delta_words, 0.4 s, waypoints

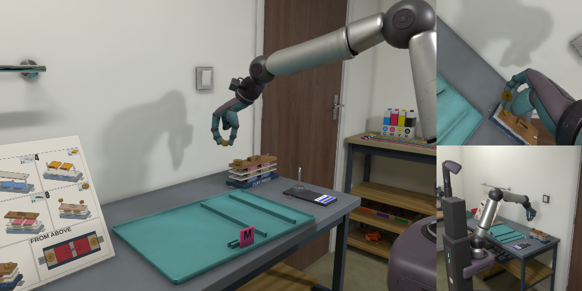R 21 199 1000, 0 100 0, -82 0 58, 20, tips 15 28 124, 23 64 126, 6 63 125, -10 43 56, -22 42 51. Base. Camera 355, 0 21 98, 100 0 0

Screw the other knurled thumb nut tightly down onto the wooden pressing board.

R right 116 down 5 away 114 ccw 12 close 15t502515496i499492498m500493497r500500500l500500500 B500500500
